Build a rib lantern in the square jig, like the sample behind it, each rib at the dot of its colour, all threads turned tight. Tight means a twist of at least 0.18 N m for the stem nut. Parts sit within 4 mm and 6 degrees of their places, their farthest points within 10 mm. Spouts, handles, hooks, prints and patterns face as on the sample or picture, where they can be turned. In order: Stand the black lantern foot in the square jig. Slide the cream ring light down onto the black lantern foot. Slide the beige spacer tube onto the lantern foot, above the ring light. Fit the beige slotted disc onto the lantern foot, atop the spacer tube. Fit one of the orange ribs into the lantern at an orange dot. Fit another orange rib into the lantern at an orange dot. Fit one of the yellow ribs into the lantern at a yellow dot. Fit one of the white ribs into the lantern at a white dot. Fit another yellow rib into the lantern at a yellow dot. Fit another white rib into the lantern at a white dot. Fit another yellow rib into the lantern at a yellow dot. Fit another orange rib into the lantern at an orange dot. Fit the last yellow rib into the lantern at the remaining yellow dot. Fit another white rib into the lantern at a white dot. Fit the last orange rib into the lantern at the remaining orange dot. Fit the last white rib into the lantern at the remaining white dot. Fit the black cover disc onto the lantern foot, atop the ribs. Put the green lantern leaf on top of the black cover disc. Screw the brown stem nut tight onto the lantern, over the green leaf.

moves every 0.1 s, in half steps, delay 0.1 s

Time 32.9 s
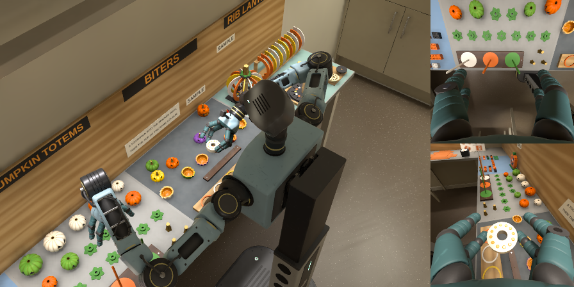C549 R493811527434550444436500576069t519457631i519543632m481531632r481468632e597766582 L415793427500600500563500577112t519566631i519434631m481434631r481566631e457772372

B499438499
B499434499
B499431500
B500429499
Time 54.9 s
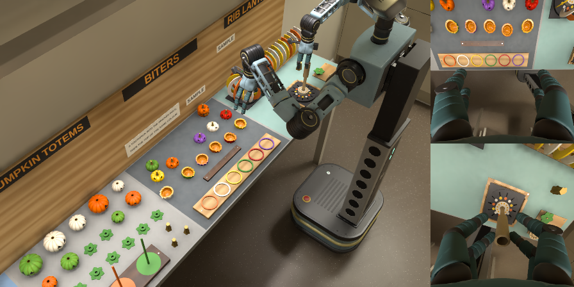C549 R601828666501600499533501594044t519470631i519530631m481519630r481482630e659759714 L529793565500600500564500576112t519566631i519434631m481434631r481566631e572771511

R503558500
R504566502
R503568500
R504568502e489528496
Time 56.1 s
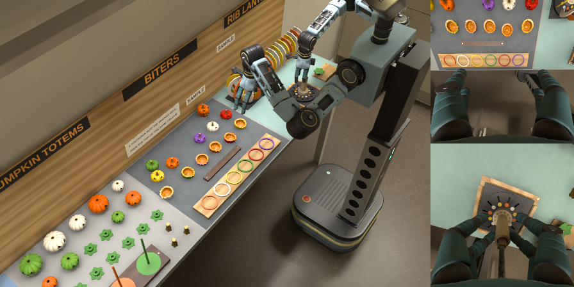C549 R601850666501600499533501594044t519470631i519530631m481519630r481482630e656770713 L529793565500600500564500576112t519566631i519434631m481434631r481566631e572772511

Rm500492497r500508497
Rm500499500r500499500
Rt500498500i500502500m500502500r500498500
Rt500495500i500505500m500504500r500496500
Rt500490500i500511500m500517500r500484500
Rt500494500i500507500m500517501r500482501
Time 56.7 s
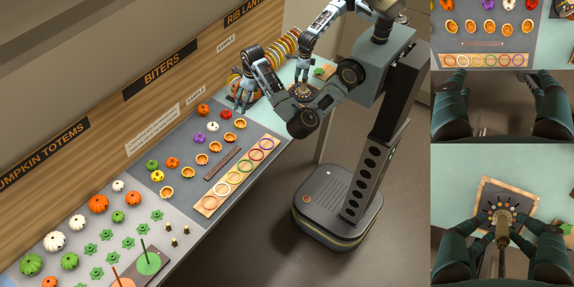C549 R601850666501600499533501594047t519468631i519532631m481521630r481479630e656770713 L529793565500600500564500576112t519566631i519434631m481434631r481566631e572772511

Rr500486501
hold
Rr500498500
hold
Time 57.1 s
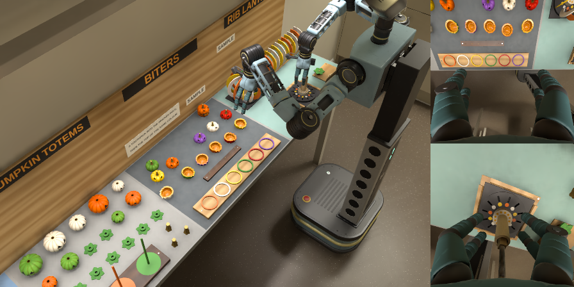C549 R601850666501600499533501594060t519462631i519538631m481537631r481462631e656770713 L529793565500600500564500576112t519566631i519434631m481434631r481566631e572772511

R503490500
R503472500
R503456500
R503448500
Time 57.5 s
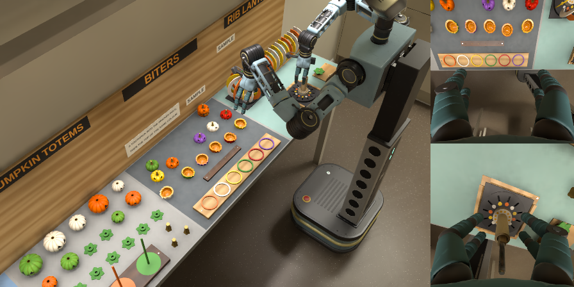C549 R601847666501600499533501594060t519462631i519538631m481538631r481462631e656769713 L529793565500600500564500576112t519566631i519434631m481434631r481566631e572772511

R503444500
R503444500
R504440502e508468501
R505434503499498498500
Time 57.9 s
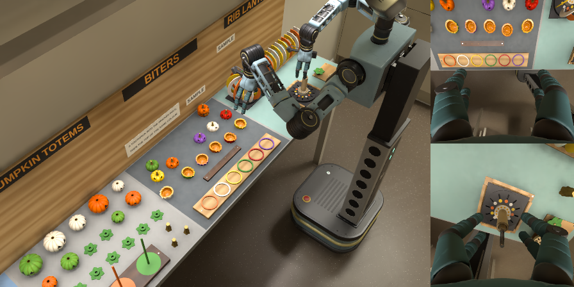C549 R601838666501600499533501594060t519462631i519538631m481538631r481462631e658765714 L529793565500600500564500576112t519566631i519434631m481434631r481566631e572772511

R525430511499494498500
R555432525500490500500
R587446542500482500500
R616468557500478500500
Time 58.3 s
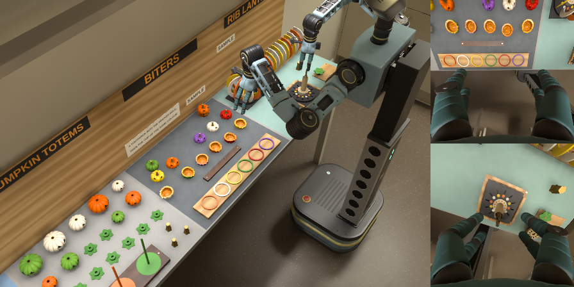C549 R605827668500600499530501595060t519462631i519538631m481538631r481462631e663760716 L528793565500600500564500576112t519566631i519434631m481434631r481566631e572772511

R631492562500474500500e643504536
R636510566502472499500
R622526562502474499500
R600538560502476499500
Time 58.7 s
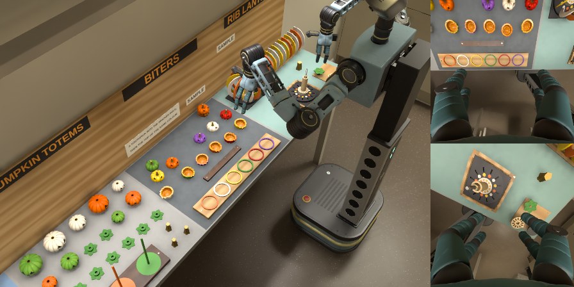C549 R626825679500600499515501599060t519462631i519538631m481538631r481462631e685760722 L529793565500600500564500576112t519566631i519434631m481434631r481566631e572771511

R579560559502480499500
R569586560502482499500
R565610550502484499500
R563624528502488499500
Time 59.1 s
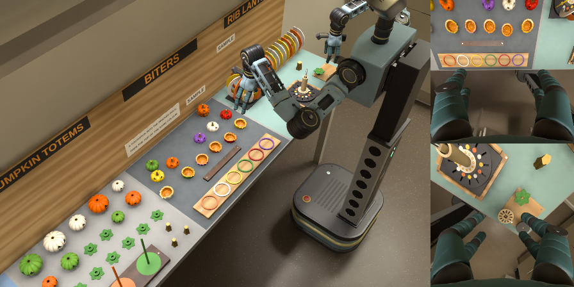C549 R639836689500600499504501600060t519462631i519538631m481538631r481462631e706766722 L529793565500600500564500576112t519566631i519434631m481434631r481566631e572771511

R555618506
R545596491501496502500
R529564488e509514498
R518532490
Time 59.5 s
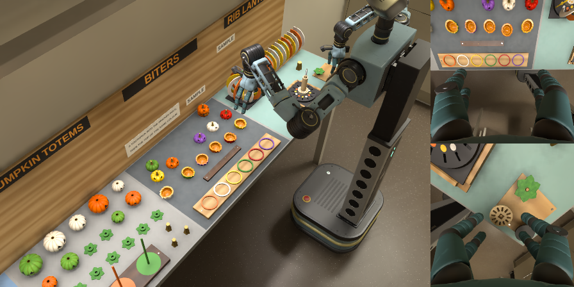C549 R648855690500600500499500600060t519462631i519538631m481538631r481462631e713774720 L529793565500600500564500576112t519566631i519434631m481434631r481566631e572771511

hold
hold
R502500499
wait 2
R501528502
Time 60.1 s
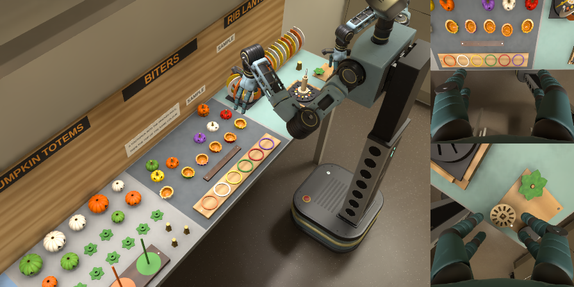C549 R649857690500600500499500600060t519462631i519538631m481538631r481462631e714774720 L529793565500600500564500576112t519566631i519434631m481434631r481566631e572772511

R503554503
R504570502499500498500
R504566502
R503544500
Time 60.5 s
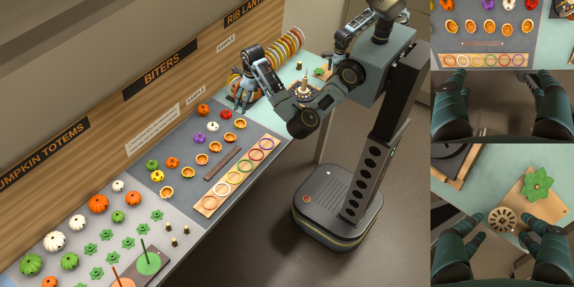C549 R649864690500600500499500600060t519462631i519538631m481538631r481462631e711776720 L529793565500600500564500576112t519566631i519434631m481434631r481566631e572772511

hold
R502506499501500502500
hold
hold
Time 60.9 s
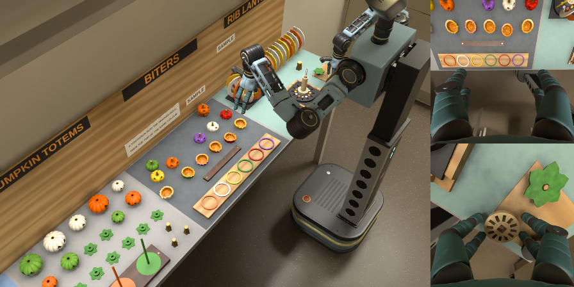C549 R649870690500600500499500600060t519462631i519538631m481538631r481462631e709778721 L529793565500600500564500576112t519566631i519434631m481434631r481566631e572772511

hold
Rt500506500i500494500m500494500r500506500
Rt500501500i500498500m500498500r500502500
Rt500505499i500492499m500492499r500508499
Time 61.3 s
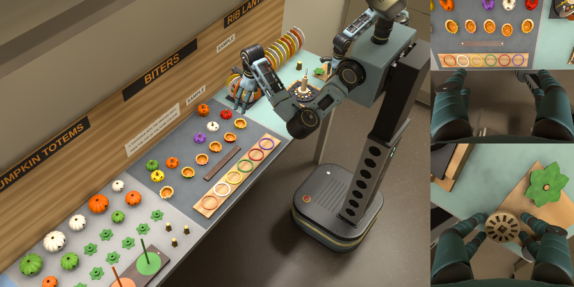C549 R649870690500600500499500600055t519465631i519536631m481536631r481464631e709778721 L529793565500600500564500576112t519566631i519434631m481434631r481566631e572772511

Rt500505500i500495500m500495500r500505500
Rt500505500i500495500m500495500r500505500
Rt500505500i500495500m500495500r500501500
R503500500t500502499r500504499
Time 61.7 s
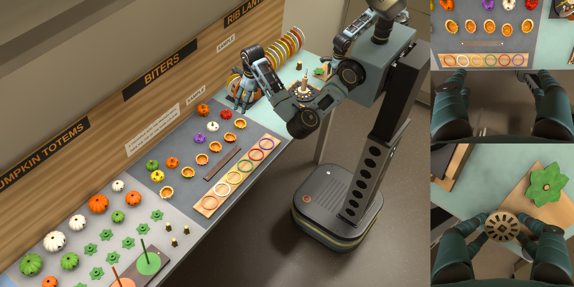C549 R649870690500600500499500600047t519469631i519532631m481531631r481469631e709778721 L529793565500600500564500576112t519566631i519434631m481434631r481566631e572772511

Rt500506499i500489498m500489498r500511498
Rt500511498i500483496m500483496r500517496
Rt500511498r500517496
R503496500
R502482499
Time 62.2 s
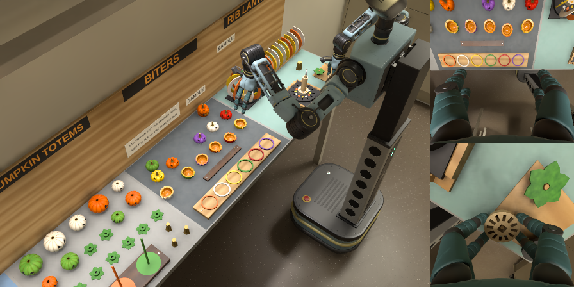C549 R649870690500600500499500600044t519470631i519530631m481529631r481470631e709778721 L529793565500600500564500576112t519566631i519434631m481434631r481566631e572772511

R500464500
R495440504
R487420506
R467400501
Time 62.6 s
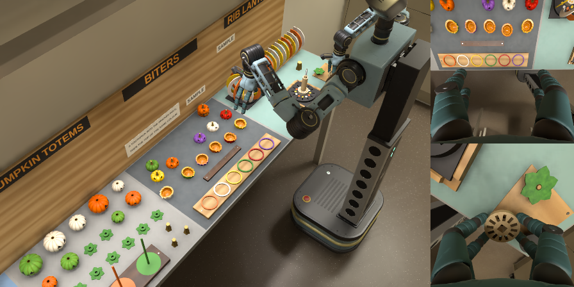C549 R649863690500600500499500600043t519470631i519530631m481529631r481470631e711777720 L529793565500600500564500576112t519566631i519434631m481434631r481566631e572772511

R447388490
R429388466
R420392439e392458518
R413400424e373454513
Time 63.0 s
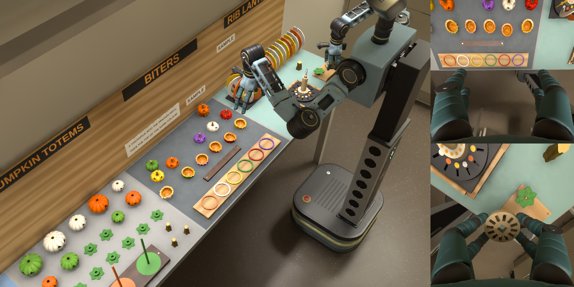C549 R640846688500600500499500600043t519470631i519530631m481529631r481470631e708772721 L529793565500600500564500576112t519566631i519434631m481434631r481566631e572772511

R407404421e359452501
R400408425e360450489
R395414429
R396426433
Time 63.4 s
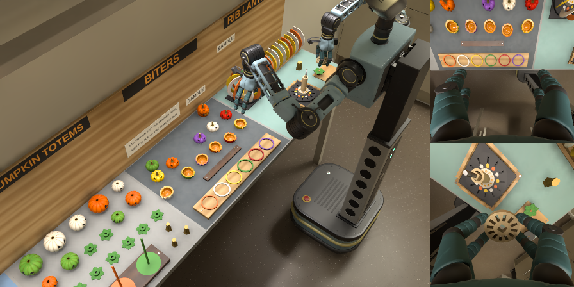C549 R624830675500600500499500600043t519470631i519530631m481529631r481470631e686764723 L529793565500600500564500576112t519566631i519434631m481434631r481566631e572772511

R404446439
R423484452
R446524467
R472552482
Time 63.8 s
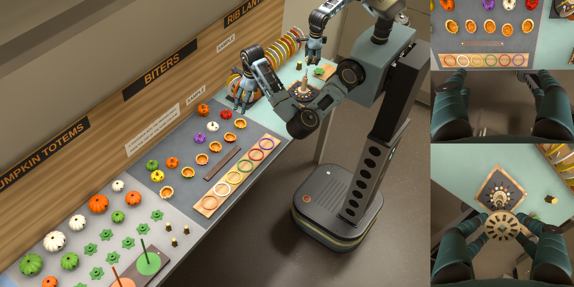C549 R608822666501600500499500600043t519470631i519530631m481529631r481470631e666759717 L528793565500600500564500576112t519566631i519434631m481434631r481566631e572772511

R489558493
R499542498
R503522500
hold
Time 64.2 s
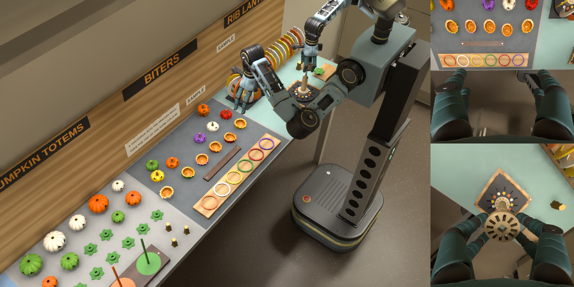C549 R605830664500600500499500600043t519470631i519530631m481529631r481470631e661763715 L529793565500600500565500576112t519566631i519434631m481434631r481566631e572772511

hold
hold
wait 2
R504502502e499494498
R504508502
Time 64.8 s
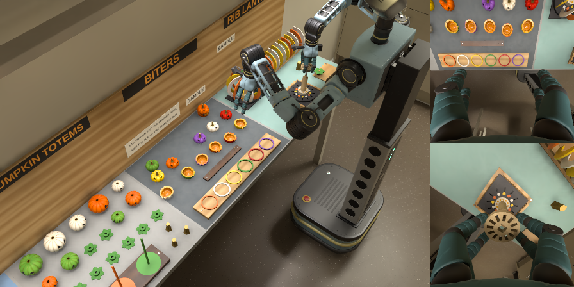C549 R605831664500600500499500600043t519470631i519530631m481529631r481470631e661764715 L529793565500600500564500576112t519566631i519434631m481434631r481566631e572772511

R504516502
R503524500
R503530500
R503536500
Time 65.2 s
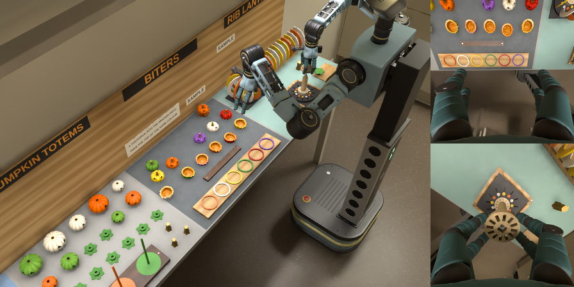C549 R605834664500600500499500600043t519470631i519530631m481529631r481470631e661764715 L529793565500600500564500576112t519566631i519434631m481434631r481566631e572771511

R504538499
R503534500
R503526500
R503516500
